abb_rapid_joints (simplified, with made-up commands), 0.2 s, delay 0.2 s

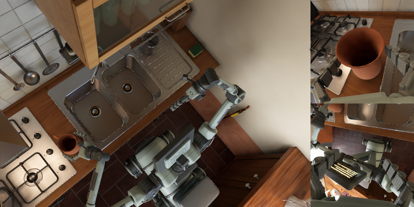R joints 160 45 -100 82 -21 108 -114, 324 -146 413, 1 48 -88, -6 -87 -48, 116. L joints 140 76 -117 129 -122 88 -103, 547 394 141, 73 39 -56, 47 -88 0, 115. Torso joints 281. Camera 310 290 1548, 8 -29 -95, -64 -75 18
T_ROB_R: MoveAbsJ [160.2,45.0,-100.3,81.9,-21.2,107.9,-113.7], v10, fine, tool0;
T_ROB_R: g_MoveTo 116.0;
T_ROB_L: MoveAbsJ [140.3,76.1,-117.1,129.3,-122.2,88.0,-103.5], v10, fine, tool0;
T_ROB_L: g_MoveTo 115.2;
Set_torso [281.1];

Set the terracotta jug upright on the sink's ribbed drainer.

T_ROB_L: MoveAbsJ [139.0,76.3,-117.7,128.4,-123.7,86.4,-103.5], v30, fine, tool0;
T_ROB_L: g_MoveTo 107.0;
